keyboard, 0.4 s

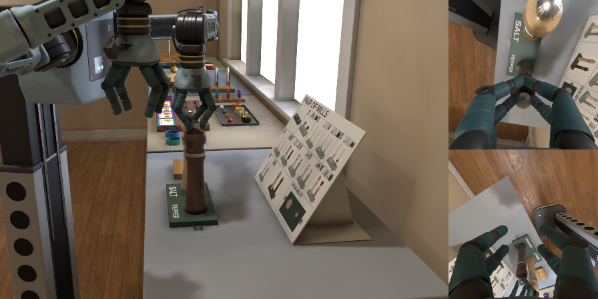R -160 200 873, 0 100 0, -95 0 32, 48, tips 18 -32 131, 19 32 131, -19 32 131, -19 -32 131. L -74 294 1130, 0 100 0, 94 0 34, 0, tips 18 7 128, 19 -5 127, -19 -17 131, -19 17 130. Base. Camera 542, 0 31 95, 100 -1 0

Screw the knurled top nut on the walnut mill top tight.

R> x1 L> d15 s5 e50 z10 thumb 0 10 4 index 0 -16 6 middle 0 -15 7 ring 0 15 7
